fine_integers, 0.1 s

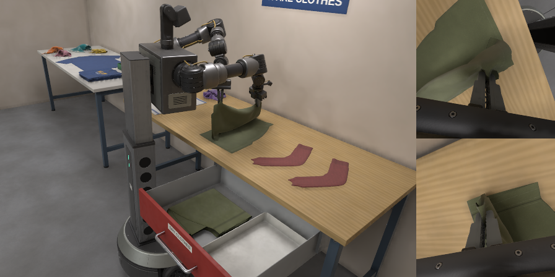R 672 52 295, 30 25 -92, 20 -96 -20, 5. L 332 -57 394, 0 -6 -100, -86 50 -4, 4. Base. Camera -493 -1484 968, 42 79 -44, 89 -45 4
67248,5205,29496,-28620,-2520,-4737,500,33216,-5730,39389,15491,-26994,885,384,0,0,0

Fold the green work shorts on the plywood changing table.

66981,6299,30331,-28598,-2507,-4751,0,32915,-3577,41326,13652,-28174,427,0,-4,0,-3
